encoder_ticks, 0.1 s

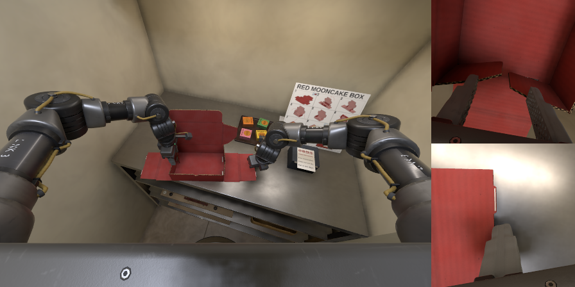R joints 67 27 -106 91 -58 -33 138, 508 -204 868, 23 -2 -97, 19 -98 7, 0. L joints 76 23 -103 85 -70 -12 60, 520 188 932, 1 0 -100, -100 3 -1, 58. Torso joints 908. Base. Head 0 54. Camera 119 -4 1594, 58 0 -81, 0 -100 0
2813,2352,845,3081,1388,1674,3621,0,2912,2315,871,3018,1257,1917,2727,58,908,0,0,2048,2047,2668

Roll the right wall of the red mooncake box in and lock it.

2806,2364,850,3131,1410,1601,3704,1,2899,2312,865,2994,1270,1921,2710,60,906,0,0,2048,2049,2666
